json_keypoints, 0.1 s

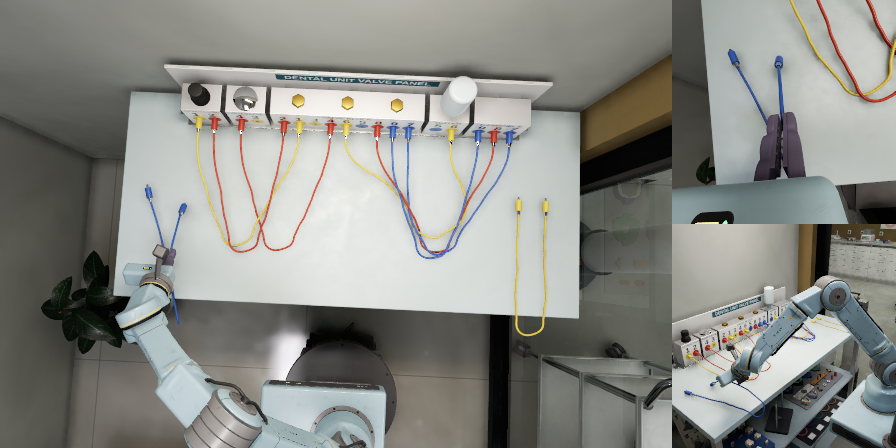R 505 425 96, 71 0 -71, -1 -100 -1, 3. Base. Camera 494 35 1264, 9 1 -100, 5 -100 0
{"arm": {"points": [420.3, 424.8, 180.9, 505.2, 436.6, 96.1, 505.0, 413.3, 95.9]}, "base": [0.0, 0.0, 0.000]}

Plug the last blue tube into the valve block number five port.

{"arm": {"points": [403.4, 425.0, 151.0, 488.2, 435.2, 66.1, 488.0, 414.9, 65.9]}, "base": [0.1, 0.0, 0.000]}
